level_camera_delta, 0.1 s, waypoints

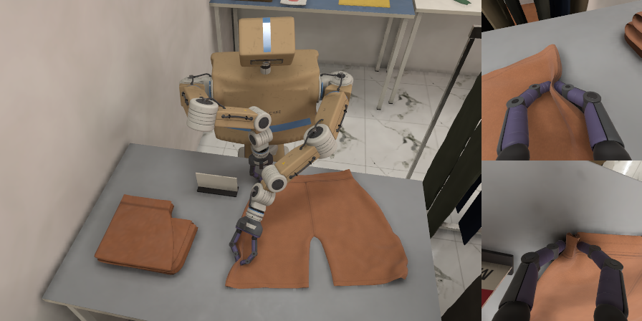R 34 1162 950, 1 100 0, 100 -1 2, 18, tips 0 -2 146, 0 33 145. L -60 1166 604, -40 57 -72, -87 0 49, 0, tips 0 -5 141, 0 -22 144. Base. Camera 1177, -3 74 67, 100 4 0

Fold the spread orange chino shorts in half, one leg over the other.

R500504500500500501482t500525484i500458485 L499503501501500501499t500481488i500532485 B500499500
